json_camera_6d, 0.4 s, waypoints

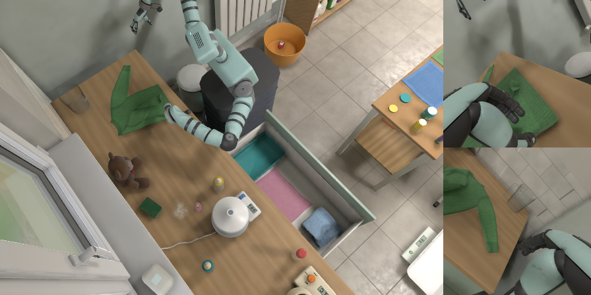R -424 -646 1788, 2 38 93, -82 54 -20, 81, tips 13 -10 103, 18 89 104, 3 90 105. L -272 -183 1779, -2 32 95, 54 80 -26, 24, tips 13 -21 104, 18 -58 105, 3 -58 105. Base. Camera 1883, -1 -38 -93
{"right": {"position": [-0.424, -0.646, 1.788], "rotation": [0.572, 0.756, -0.317, -0.820, 0.535, -0.203], "gripper": 0.081, "thumb": [0.013, -0.010, 0.103], "index": [0.018, 0.089, 0.104], "middle": [0.003, 0.090, 0.105]}, "left": {"position": [-0.272, -0.183, 1.779], "rotation": [0.843, -0.503, 0.191, 0.538, 0.801, -0.262], "gripper": 0.024, "thumb": [0.013, -0.021, 0.104], "index": [0.018, -0.058, 0.105], "middle": [0.003, -0.058, 0.105]}, "base": [0.000, 0.000, 0.000]}

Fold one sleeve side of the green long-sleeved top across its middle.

{"right": {"position": [-0.424, -0.646, 1.788], "rotation": [0.572, 0.757, -0.316, -0.820, 0.535, -0.202], "gripper": 0.081, "thumb": [0.013, -0.010, 0.103], "index": [0.018, 0.089, 0.104], "middle": [0.003, 0.090, 0.105]}, "left": {"position": [-0.272, -0.169, 1.811], "rotation": [0.863, -0.474, 0.175, 0.505, 0.821, -0.265], "gripper": 0.025, "thumb": [0.013, -0.021, 0.104], "index": [0.018, -0.058, 0.105], "middle": [0.004, -0.058, 0.105]}, "base": [0.000, 0.000, 0.000]}
